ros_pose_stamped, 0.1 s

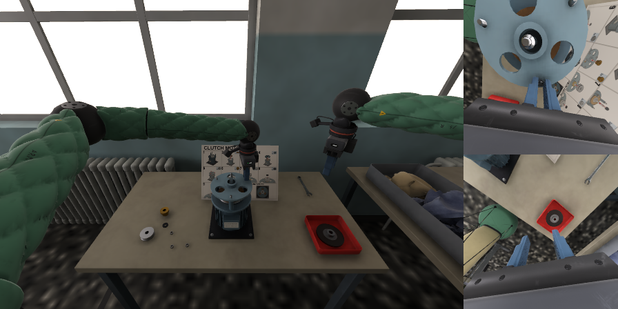R 634 -329 372, 0 0 -100, 77 -64 0, 46. L 759 -66 240, 0 0 -100, 99 10 0, 12. Base. Head 0 30. Camera 155 -5 708, 86 0 -51, 0 -100 0
right_pose: {position: {x: 0.6340, y: -0.3288, z: 0.3719}, orientation: {x: -0.906, y: -0.423, z: 0.000, w: 0.000}}
right_gripper: {position: 0.0463}
left_pose: {position: {x: 0.7589, y: -0.0655, z: 0.2402}, orientation: {x: 0.670, y: 0.742, z: -0.001, w: 0.002}}
left_gripper: {position: 0.0122}
base: {forward: 0.0000, left: 0.0000, turn_left: 0.000}
head: {pan: 0.001, tilt: 0.525}

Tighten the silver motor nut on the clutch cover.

right_pose: {position: {x: 0.6341, y: -0.3285, z: 0.3718}, orientation: {x: -0.906, y: -0.423, z: 0.001, w: 0.000}}
left_pose: {position: {x: 0.7589, y: -0.0644, z: 0.2397}, orientation: {x: 0.824, y: 0.566, z: -0.001, w: -0.001}}
left_gripper: {position: 0.0003}
head: {pan: -0.002, tilt: 0.526}
